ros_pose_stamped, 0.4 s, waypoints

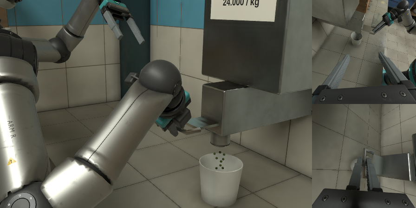R 351 -247 217, 55 55 -63, 76 0 65, 11. L 392 60 393, 7 -75 -66, -93 -28 22, 80. Camera -53 -819 473, 50 82 -28, 85 -52 1
right_pose: {position: {x: 0.3508, y: -0.2472, z: 0.2170}, orientation: {x: 0.565, y: 0.704, z: 0.428, w: 0.045}}
right_gripper: {position: 0.0115}
left_pose: {position: {x: 0.3925, y: 0.0595, z: 0.3932}, orientation: {x: 0.758, y: -0.506, z: 0.258, w: 0.321}}
left_gripper: {position: 0.0800}

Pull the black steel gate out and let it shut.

right_pose: {position: {x: 0.3346, y: -0.2467, z: 0.2180}, orientation: {x: 0.565, y: 0.704, z: 0.428, w: 0.045}}
right_gripper: {position: 0.0000}
left_pose: {position: {x: 0.3915, y: 0.0597, z: 0.3936}, orientation: {x: 0.758, y: -0.506, z: 0.259, w: 0.321}}
